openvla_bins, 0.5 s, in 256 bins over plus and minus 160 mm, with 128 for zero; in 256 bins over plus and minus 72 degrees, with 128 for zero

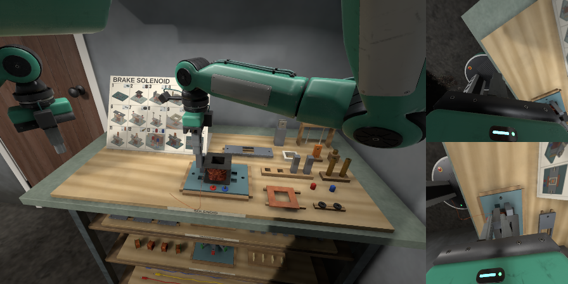R -46 17 572, 0 87 50, 13 -50 86, 17. L -402 16 510, 1 86 51, 75 -34 56, 0. Base. Camera 448, 0 -86 -50

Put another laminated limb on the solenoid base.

128 151 141 129 128 128 1 129 128 128 128 128 128 0 128 128 128
